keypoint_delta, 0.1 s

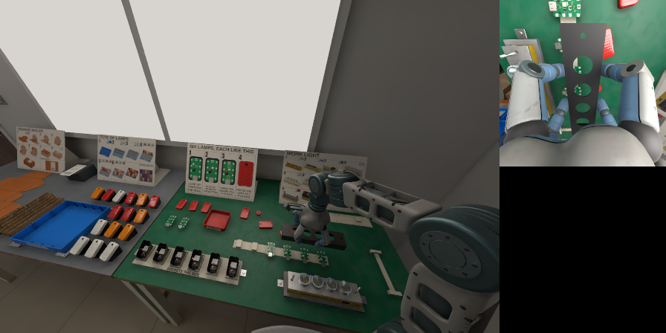R 229 593 391, 0 100 1, 83 -1 56, 80, tips 0 -49 157, 50 0 157, 0 50 157, -50 0 157. Base. Camera 711, 0 57 82, 100 0 0

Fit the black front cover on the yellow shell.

R502490447513500506488501490t500509498i485500497m500486497r515500497 B500500500
